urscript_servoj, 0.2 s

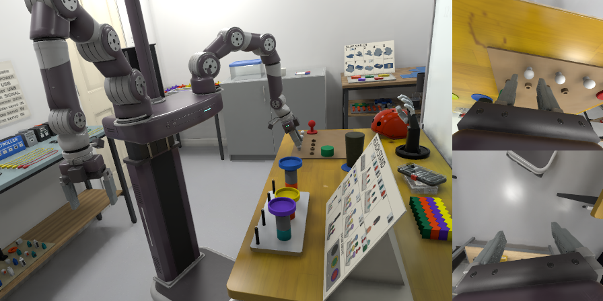R joints 66 29 10 133 -1 8 -14, 173 -444 982, 0 -1 -100, 78 62 0, 94. L joints 66 59 34 83 -55 -20 9, 281 540 796, 37 14 -92, -34 94 1, 41. Torso joints 806. Base. Camera 930 -759 1364, -61 70 -37, 78 61 -13
servoj([1.1520, 0.5134, 0.1684, 2.3195, -0.0135, 0.1325, -0.2389]) # right
rq_move(0) # right
servoj([1.1606, 1.0265, 0.5958, 1.4401, -0.9529, -0.3515, 0.1504]) # left
rq_move(145) # left
set_torso([0.806])
set_base([0.000, 0.000, 0.0000])

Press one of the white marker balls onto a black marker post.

servoj([1.1623, 1.0844, 0.5999, 1.3838, -0.9367, -0.3558, 0.1323]) # left
set_base([0.000, 0.000, 0.0001])
